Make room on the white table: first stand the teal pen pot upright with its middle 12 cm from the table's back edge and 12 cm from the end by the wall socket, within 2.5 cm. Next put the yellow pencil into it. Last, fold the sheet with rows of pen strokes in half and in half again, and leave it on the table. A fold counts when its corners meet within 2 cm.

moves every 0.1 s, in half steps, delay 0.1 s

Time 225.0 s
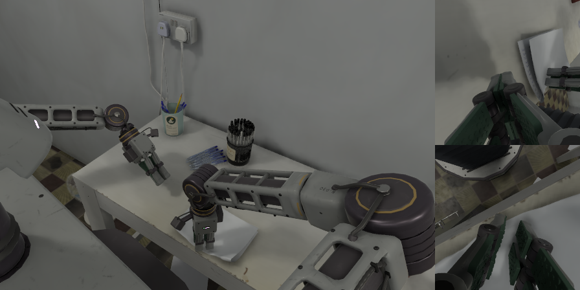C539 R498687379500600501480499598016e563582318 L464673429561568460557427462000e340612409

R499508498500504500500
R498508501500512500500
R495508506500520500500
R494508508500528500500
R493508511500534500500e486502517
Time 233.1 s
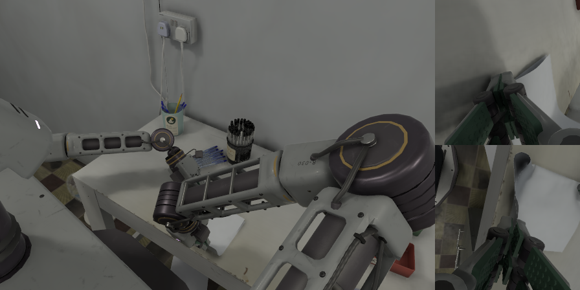C539 R496674373518595525554470578001e554558316 L500687420561568459556426462000e368641416

R525484534471500521500
R526488532471500521500
R527492534471500521500
R527496536470500519500
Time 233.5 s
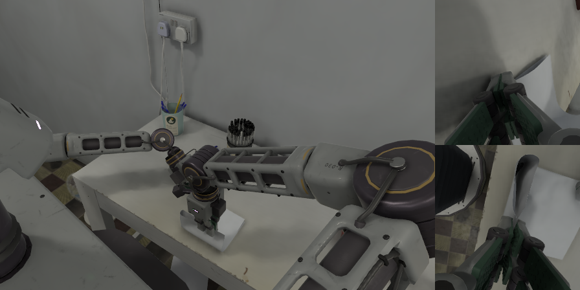C539 R501671381502600502557497582001e561566313 L500687420561568459556426462000e368641416

R527500536472500519500
R525506534472500519500
R524510532472500519500
R524512532472500519500
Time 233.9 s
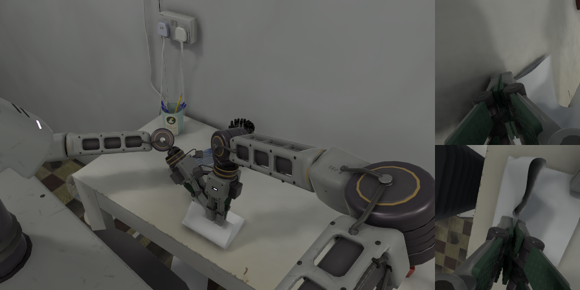C539 R507671390486597479555525580001e561578319 L500687420561568459556426462000e368641416

R524516531474500518500
R520518525476500518500
R517520522476500518500
R516522520477500515500
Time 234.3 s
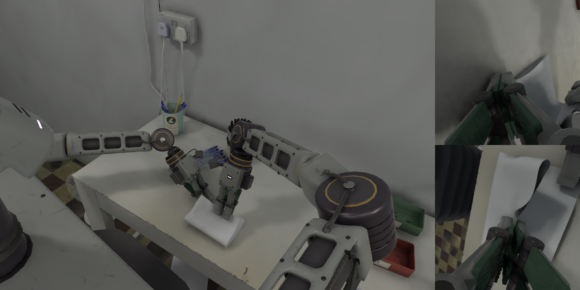C539 R512675397473587460550548572001e556592327 L500687420561568459556426462000e368641416

R514524519481500512500
R511524516484500511500
R509526510490500507500
R508526506
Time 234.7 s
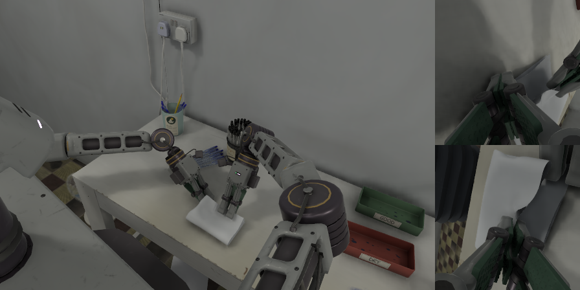C539 R515681402463576447543565563001e545605336 L500687420561568459556426462000e368640416

R505524503498500501500
R504518501
R501512498
R501506496 L499502498
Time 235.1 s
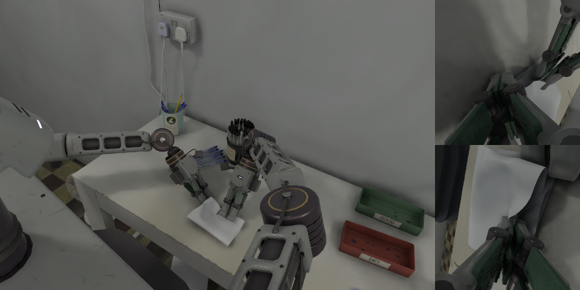C539 R517687403462574444542567561001e539611339 L500687420561568459556426462000e368641416

L496498499
L488494503501500502500
L475490514504500505500
L460484518507500508500
